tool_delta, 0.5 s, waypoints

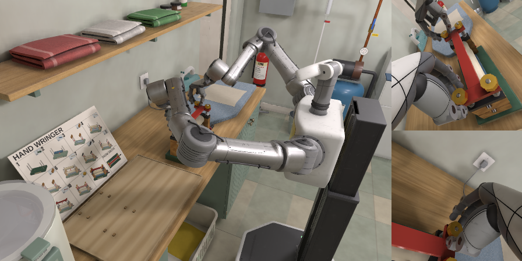R 24 688 1334, 1 100 1, -78 0 62, 29, tips 15 28 134, 27 74 136, 6 73 135, -11 47 60. L -84 688 1108, -1 100 -2, -32 -2 -95, 30, tips 15 -28 134, 26 -75 136, 7 -74 136, -11 -45 62. Base. Camera 1747, 1 54 84, 100 -3 0

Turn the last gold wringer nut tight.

R497501500500501386502t500499500i499501500m501501501r500497509 L502498500502502385501t500501500i500500499m500500499r500502509 B500500500
